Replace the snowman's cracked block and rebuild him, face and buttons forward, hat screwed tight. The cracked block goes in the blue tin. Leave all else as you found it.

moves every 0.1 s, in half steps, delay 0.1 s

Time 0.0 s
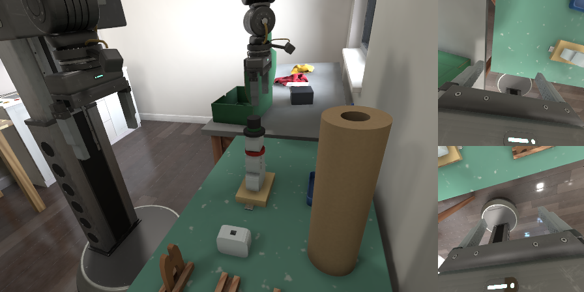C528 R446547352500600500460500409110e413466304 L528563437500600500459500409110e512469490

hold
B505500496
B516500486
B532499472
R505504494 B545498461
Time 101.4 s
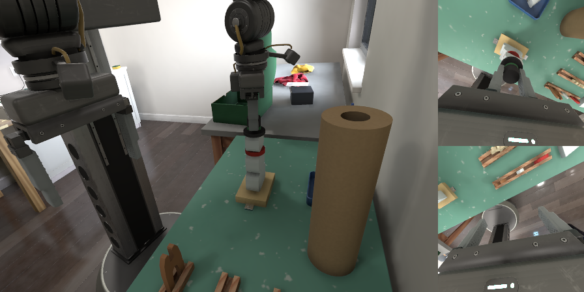C528 R453547322500600500442500419110e412466282 L515560380500600501477501403030e535449421

hold
hold
L501504502500500500511
hold
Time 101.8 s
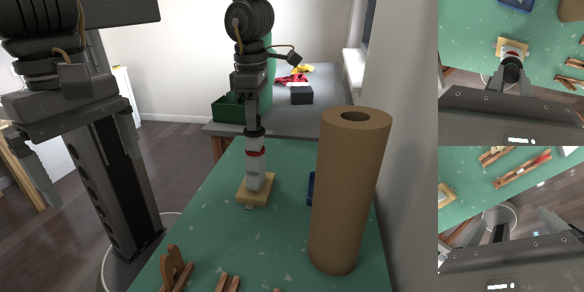C528 R453547322500600500441500419110e412466282 L515560381500600501464501407030e535448420

hold
hold
L500500500500494500500
L500500500499456498500
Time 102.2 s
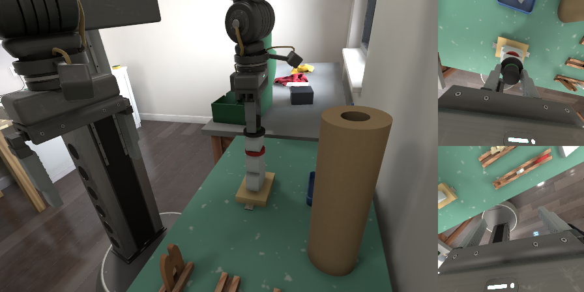C528 R454547322500600500441500419110e412466282 L515561381500600501465501406041e535449420

L500500500499412498500
L500500500500388500500
L500500500500386500500
L500500500499384498500
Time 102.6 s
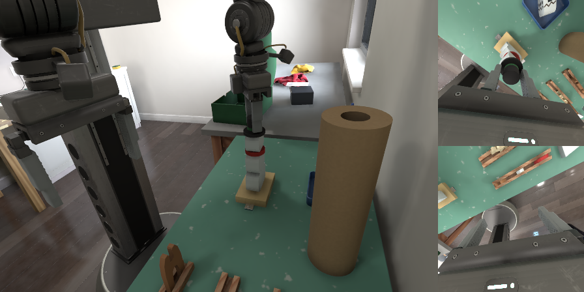C528 R454547322500600500441500419110e412466282 L515561381500600501524501403041e537452423

L500500500499384498500
L500498500500384500500
L498500501500384500500e507524512
L500500500499384498500
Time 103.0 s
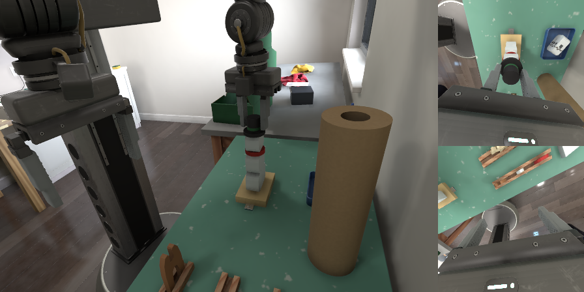C528 R454547322500600500441500419110e412466282 L515561380500600501587500451041e539458426

L500500500499384498500
L500498500500384500500
L498500501500384500500
L500500500499386498500e501518504
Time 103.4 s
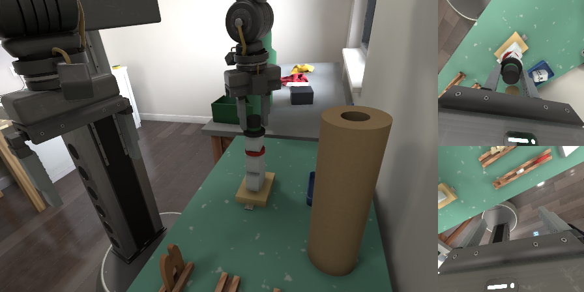C528 R454547322500600500441500419110e412466282 L515561381500600500595500531041e540463428

L500502500499384498500
L500500500500386500500e500500500
L498500501500384500500
L500498500500384500500e498494494
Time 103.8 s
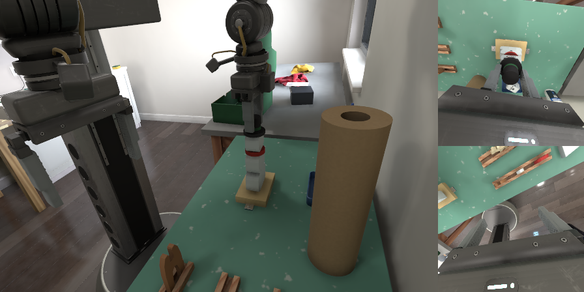C528 R454547322500600500441500419110e412466282 L515561381500600500543500590041e540467429

L498500501500384500500
L500498500500384500500e500496500
L500500500500386500500e500498500
L502500499500384500500e500498500
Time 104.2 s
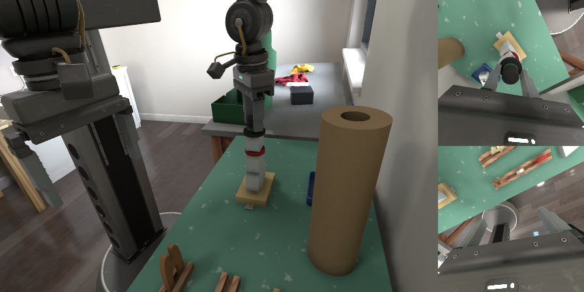C528 R454547322500600500441500419110e412466282 L515561381500600500463500593041e540467429

L500500500500384500500e498498494
L500500500500384500500
L498500501500384500500e498496494
L500500503500384500500
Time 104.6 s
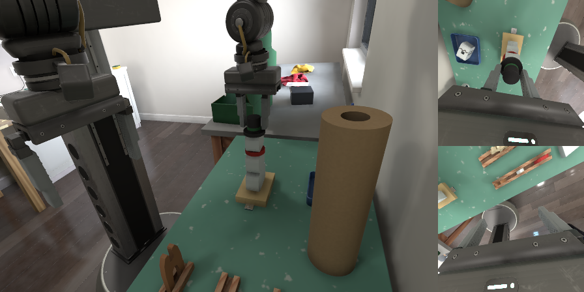C528 R454548322500600500441500419110e412466282 L515561380500600500411500545041e540467429

L500498500500384497500e499498498
L500500500500384500500e500498500
L500498500500392500500
L501500502500430500500
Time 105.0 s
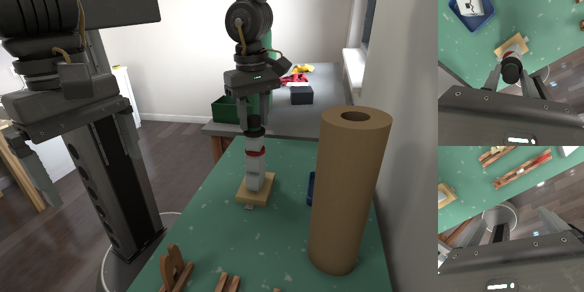C528 R454547322500600500441500419110e412466282 L515561380500600500406500466041e540466429

L500500500500472500500
L500500500
L498500501500500500460
hold
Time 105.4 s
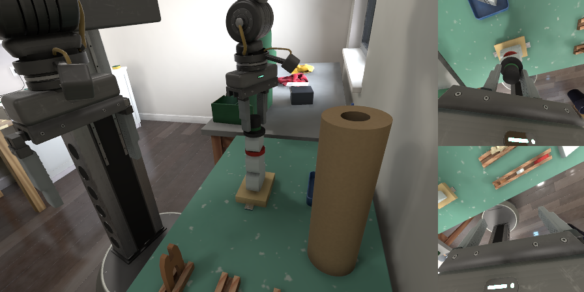C528 R454547322500600500441500419110e412466282 L515561381500600500421500438041e540468429

hold
hold
L500500500500508500500
L500500500500548500500e499486496
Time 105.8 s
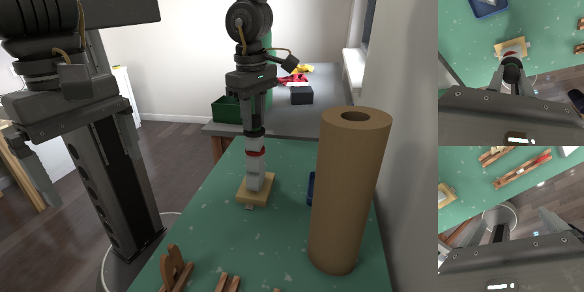C528 R454547322500600500441500419110e412466282 L515561381500600500421500438030e540468430

L500500500500590500500
L500500500500612500500e497470490
L500500500500616500500
L500500500500618500500
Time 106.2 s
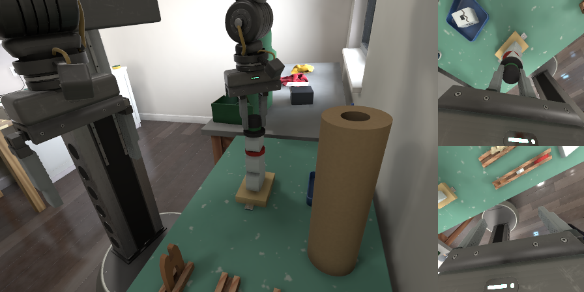C528 R454547322500600500441500419110e412466282 L515561381500600500400500496030e540464428

L500500500500618500500
L500500500500620500500e493472485
L500500500500618500500
L500500500502618499500
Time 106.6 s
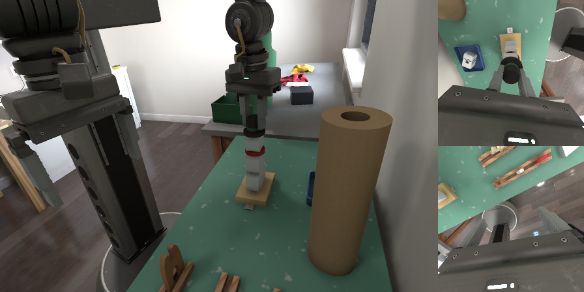C528 R454547322500600500441500419110e412466282 L515561381500600500430500571030e539459426

L500500500502618499500e489468483
L498500501503618500500
L498500501503618500500
L498500501502618499500e493490491
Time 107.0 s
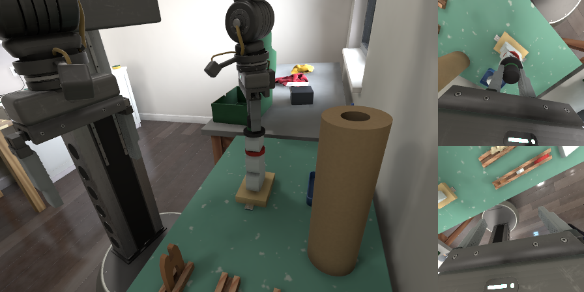C528 R454547322500600500441500419110e412466282 L515561380500600500506500600030e537453423

L498500501502620499500
L498500501502618499500e496502495
L500500503502618499500
L500500503502618499500e499502498
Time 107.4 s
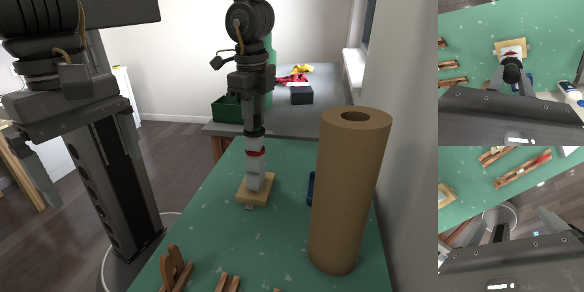C528 R454548322500600500441500419110e412466282 L515561380500600499578501563030e536451422

L500500503502618499500
L500500503502618499500e499506498
L500500503502618499500e499508498
L500500503502618499500e500510500
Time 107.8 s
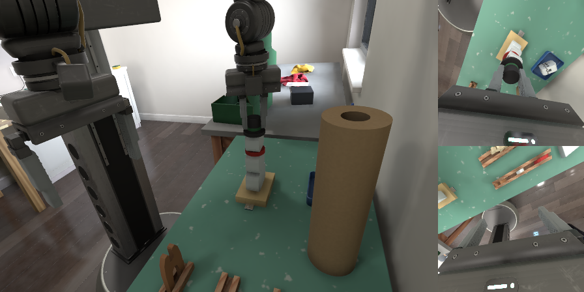C528 R454547322500600500441500419110e412466282 L515561380500600500599500484030e536450422

L501500502502618499500
L501500502502618499500e496500495
L501500502502616499500e498502497
L501500502502618499500e499504498
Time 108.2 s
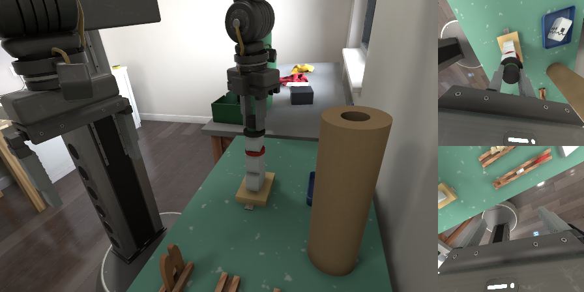C528 R453547322500600500441500419110e412466282 L515561380500600500563500422030e536451422

L501500502500618500500
L501500502500616500500
L501500502500610500500
L501500502500572500500
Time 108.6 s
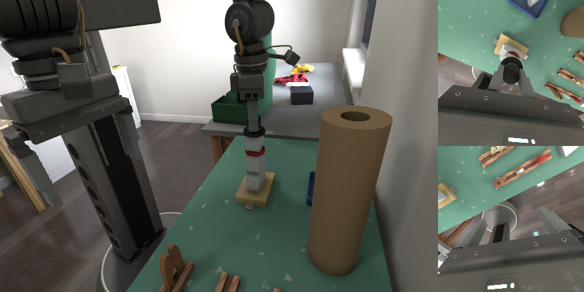C528 R454547322500600500441500419110e412466282 L515561380500600500485500401030e535449421

L501500502500530500500
hold
hold
L501500502500500500511
hold
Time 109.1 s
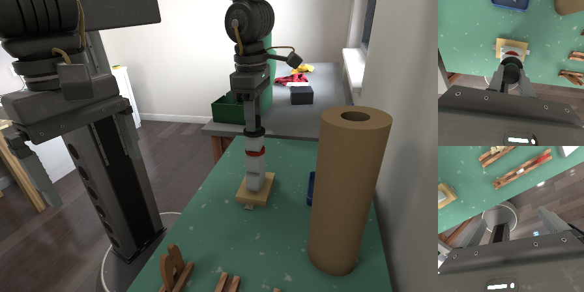C528 R454547322500600500441500419110e412466282 L515561381500600500455500411030e534448420

hold
hold
L500500500500492500500
L499500498500454500500
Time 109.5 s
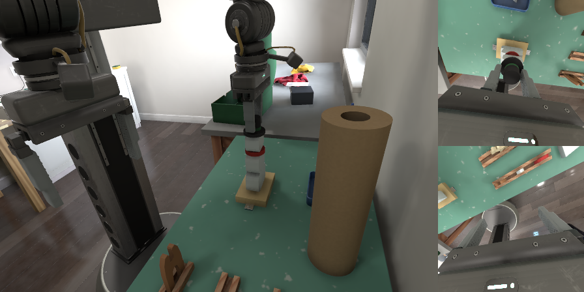C528 R454547322500600500441500419110e412466282 L515561381500600500454500411041e534448420

L499500498499412498500
L500500500499388498500
L501500502500382500500
L500500500500380500500
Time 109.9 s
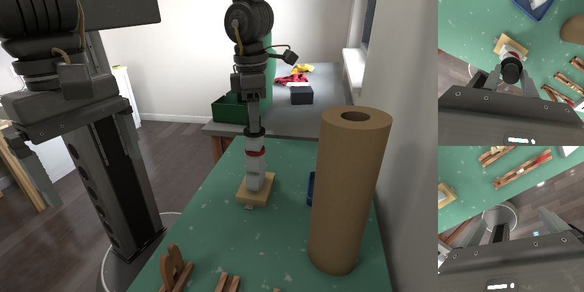C528 R454547322500600500441500419110e412466282 L515561380500600500493500400041e536451422

L500500500500382500500
L500500500500382500500e509524511
L500500500499382498500
L500500500499382498500
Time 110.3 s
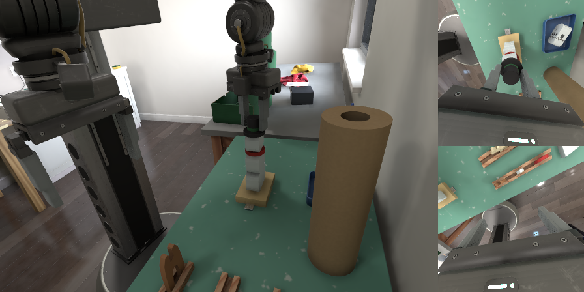C528 R454547322500600500441500419110e412466282 L515561381500600500569500428041e539457425

L498500501500382500500
L500500500500382500500
L500500500500382500500
L500500500500384500500e503518508
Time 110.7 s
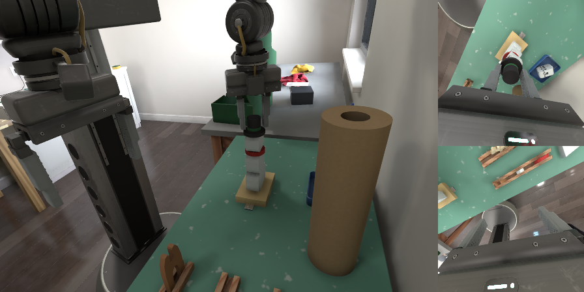C528 R454547322500600500441500419110e412466282 L515561381500600500599500514041e540463428

L498500501500382500500
L498500501500384497500e499508498
L500500500500382497500e498504497
L499500498500384500500e499502498
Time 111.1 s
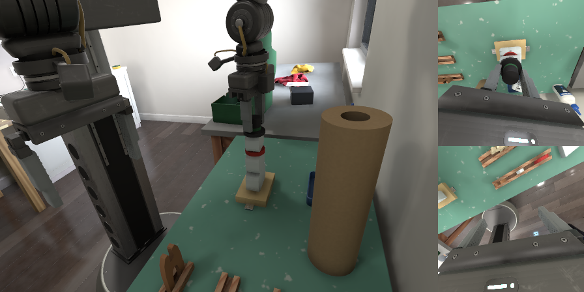C528 R454547322500600500441500419110e412466282 L515561381500600500556500583041e540466429

L500500500500382500500e500498500
L500500500500382500500
L500498500499382498500e500498500
L500500500499382498500e500500500
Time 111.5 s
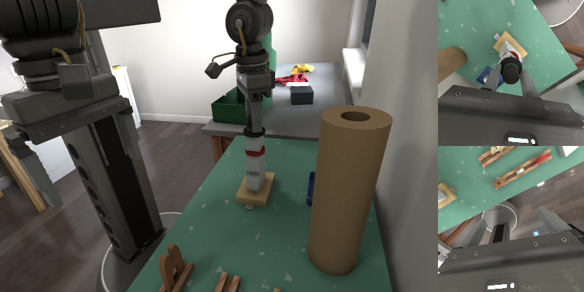C528 R454548322500600500441500419110e412466282 L515561381500600501488499599041e540467429

L500500500500384500500e500496500
L498500501500382500500e500500500
L500500500500382500500e500500500
L498500501500382500500e500498500
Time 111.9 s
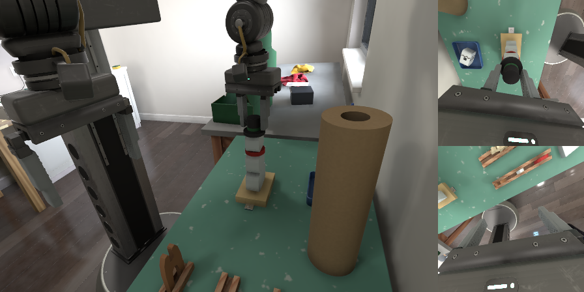C528 R454547322500600500441500419110e412466282 L515561381500600500413500549041e540466429

L500500500500382500500
L500500500499382498500e501514504
L501502502500390500500
L500498500500430500500
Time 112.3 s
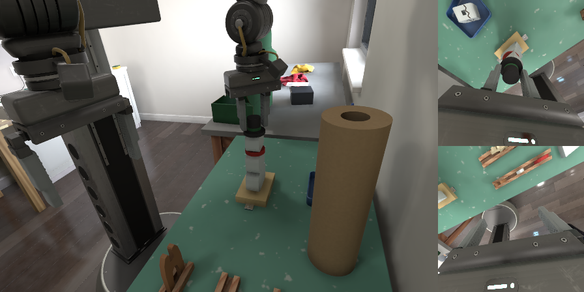C528 R454548322500600500441500419110e412466282 L515561381500600500405500467041e540468429

L500498500500470500500
hold
L498500501500500500460
hold
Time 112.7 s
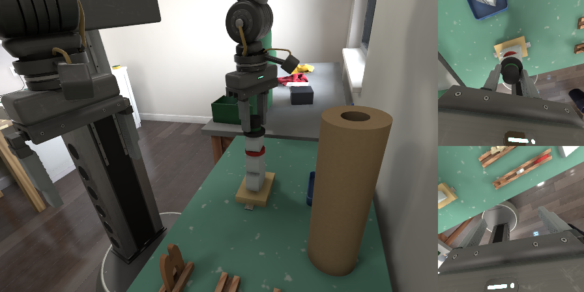C528 R454547322500600500441500419110e412466282 L515561380500600500421500439041e540470430

hold
hold
L500500500500508500500
L500500500500548500500
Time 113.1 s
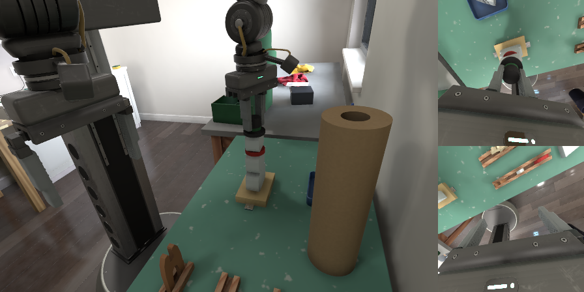C528 R454547322500600500441500419110e412466282 L515561381500600500421500439030e540470430

L500500500500590500500e498478491
L500500500500614500500
L500500500500618500500
L500500500501618502500
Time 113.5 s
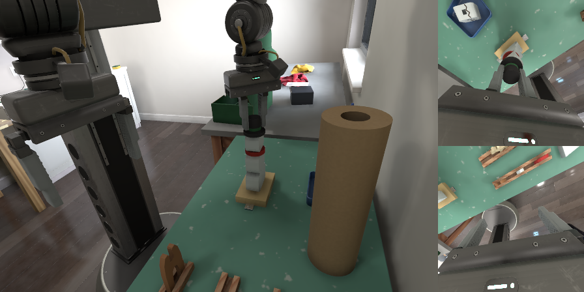C528 R454547322500600500441500419110e412466282 L515561381500600500403500476030e540466429

L500500500501618502500e495470486
L500500500501618502500
L500500500501618502500
L500500500501618502500
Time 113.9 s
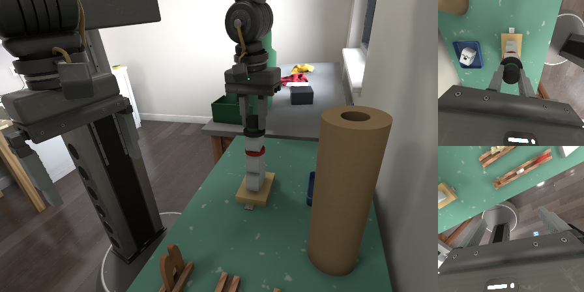C528 R454547322500600500441500419110e412466282 L515561381500600500424500565030e539461427

L498500501503618500500e491472482
L498500501503618500500
L498500501503618500500
L498500501503618500500e484474479
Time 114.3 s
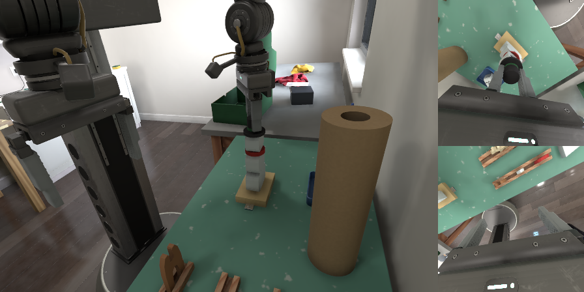C528 R454548322500600500441500419110e412466282 L515561380500600499497501600030e538456425

L498500501503618500500
L500500503502618499500e493488491
L500500503502618499500
L500500503502618499500e498502497
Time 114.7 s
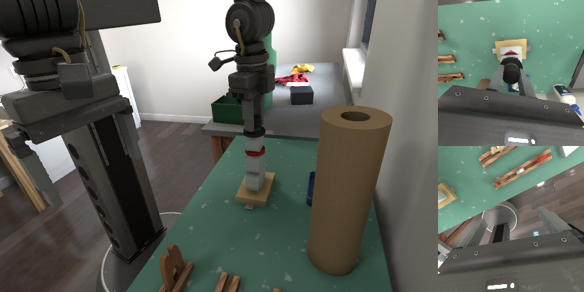C528 R454547322500600500441500419110e412466282 L515561380500600499572501570030e537451423

L500500503502618499500
L500500503502618499500e498504497
L500500503502618499500e498504497
L500500503502616499500e499506498
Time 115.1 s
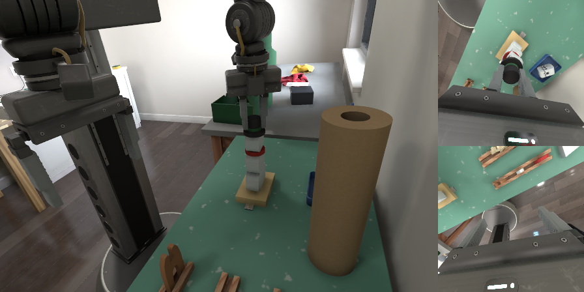C528 R454547322500600500441500419110e412466282 L515561380499600500600501493030e536451422

L501502502502618499500
L501502502502618499500e496500495
L501502502500618497500e500510500
L501502502500618497500
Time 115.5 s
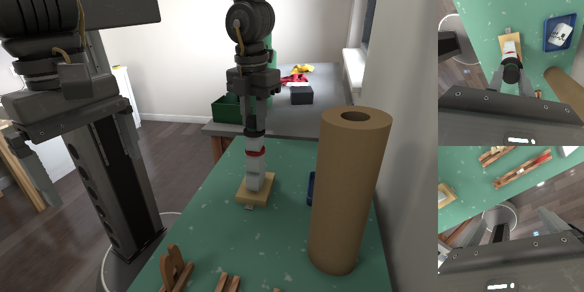C528 R453547322500600500441500419110e412466282 L515561380499600500562501421030e536451422

L501502502500618500500e493490491
L501502502500616500500
L501502502500610500500
L501502502500572500500
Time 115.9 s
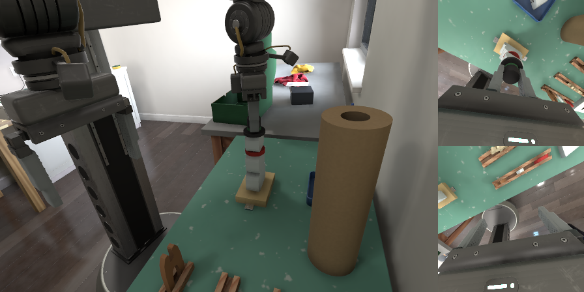C528 R454547322500600500441500419110e412466282 L515561380500600501494501400030e535449421

L501502502500530500500
hold
hold
L501502502500498500511
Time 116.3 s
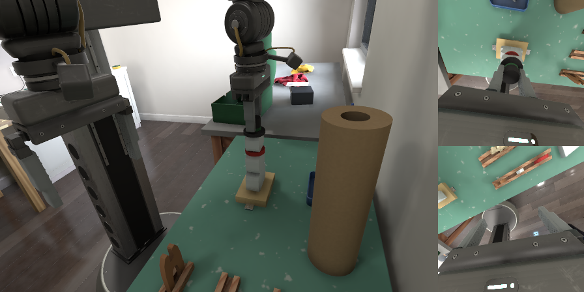C528 R454547322500600500441500419110e412466282 L515561381500600501453500412030e534447419

hold
hold
L502500499
L502498499499492498500
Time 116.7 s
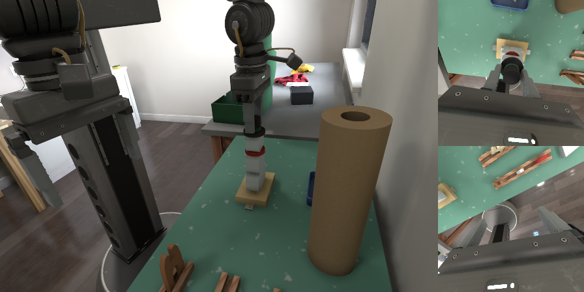C528 R454547322500600500441500419110e412466282 L515562381500600501453501412041e534448419

L500498500499454498500
L498500501500414500500
L500500500500392500500
L500500500500386500500
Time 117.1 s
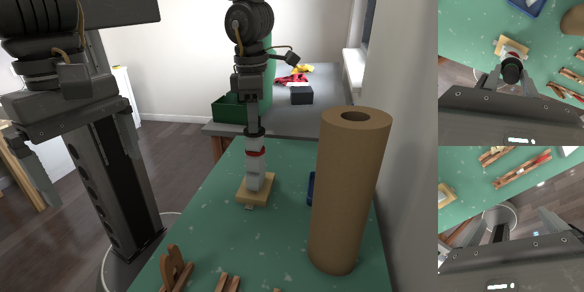C528 R453547322500600500441500419110e412466282 L515561381500600501491501400041e535450421

L500500500499386498500
L500500500499386498500
L500500500500386500500
L500500500500386500500e507520512
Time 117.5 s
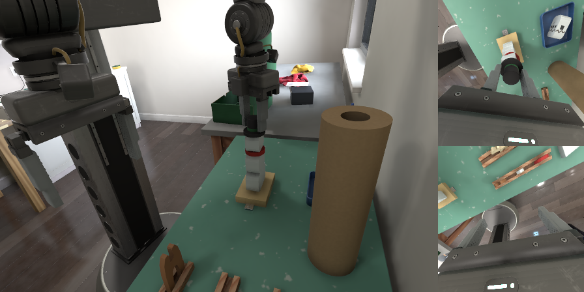C528 R454547322500600500441500419110e412466282 L515561381500600500566500425041e538455424

L500500500499386498500
L500500500499386498500
L498500501500386500500
L498500501500394500500
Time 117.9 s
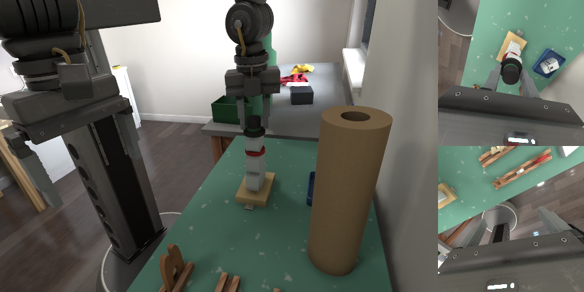C528 R454547322500600500441500419110e412466282 L515561381500600500599500487041e539460427

L500500500500432500500
L502500499500472500500
L500500500
L498500501500500500460
